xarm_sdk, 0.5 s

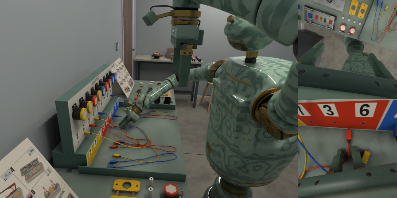R 578 -331 16, 68 19 -71, 27 -96 0, 22. L 348 220 491, 0 0 -100, 0 -100 0, 110. Base. Camera 431 711 620, -1 -93 -38, -100 0 4
right.set_servo_cartesian([578.4, -330.5, 16.1, 179.9, -44.8, 15.7])
right.set_gripper_position(170)
left.set_servo_cartesian([348.0, 219.9, 491.1, 179.9, 0.0, 0.2])
left.set_gripper_position(850)
base.move(0.0, 0.0, 0.0)

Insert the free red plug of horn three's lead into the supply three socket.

right.set_servo_cartesian([600.1, -332.2, 18.0, 179.8, -45.0, 7.6])
left.set_servo_cartesian([348.3, 220.1, 491.0, 179.9, 0.0, 0.2])
